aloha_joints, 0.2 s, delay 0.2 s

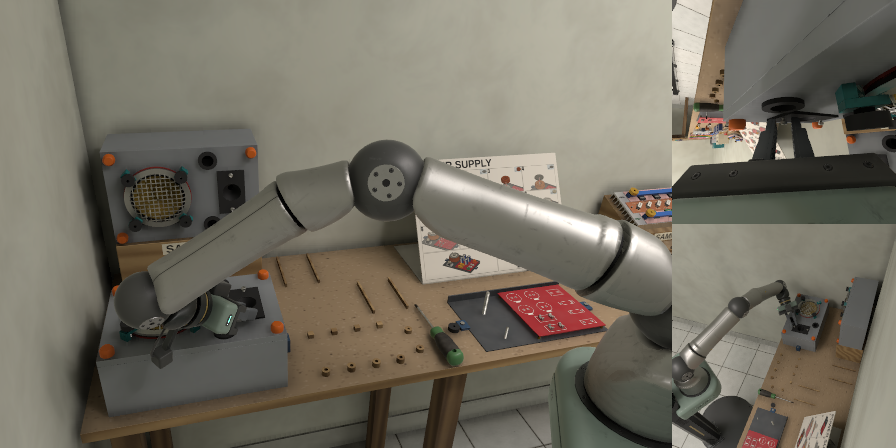R joints -3 68 20 60 -62 96 -39, 647 -32 139, -23 -79 -57, 96 -29 1, 18. Torso joints 566. Base. Camera 295 597 670, 26 -85 -45, -95 -31 4
[-0.047, 1.190, 0.346, 1.052, -1.079, 1.678, -0.673, 0.16, 0.566, 0.000, 0.000, 0.000]

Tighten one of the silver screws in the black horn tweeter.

[-0.040, 1.180, 0.353, 1.058, -1.072, 1.674, -0.682, 0.21, 0.566, 0.000, 0.000, 0.000]
